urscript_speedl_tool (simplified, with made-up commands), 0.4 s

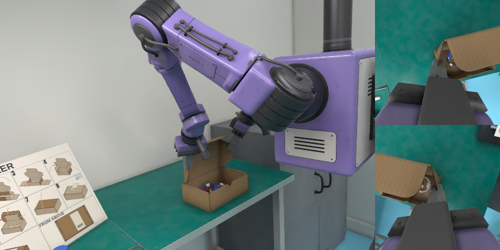R 144 347 1109, -45 86 22, 41 -2 91, 2. L -31 344 950, -17 86 47, 95 2 30, 2. Base. Camera 504, -2 21 98, 100 9 0

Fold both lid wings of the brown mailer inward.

right: speedl(in_tool([-0.031, -0.061, 0.012, -0.51, 0.37, 0.84]), a=5)
right: rq_move(255)
left: speedl(in_tool([-0.030, 0.062, 0.009, 0.51, 0.36, -0.86]), a=5)
left: rq_move(255)
set_base([0.000, 0.000, 0.000])
